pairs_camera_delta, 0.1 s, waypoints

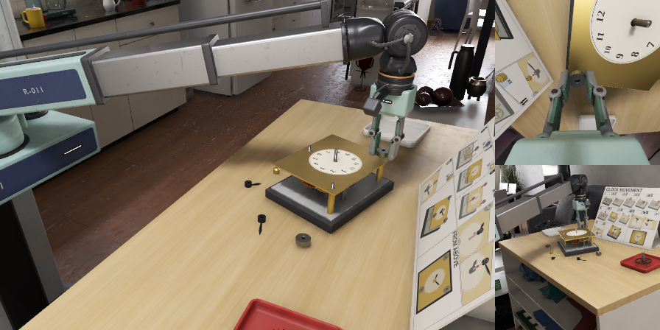R 274 -32 832, 2 87 50, -80 -29 53, 24. Base. Camera 489, -1 -87 -50

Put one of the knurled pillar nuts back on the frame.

position x=+0 y=+0 z=-1 rotation rx=+0.6 ry=+34.5 rz=+19.7 grip=-24 | base forward=+0 left=+0 turn_left=+0.0
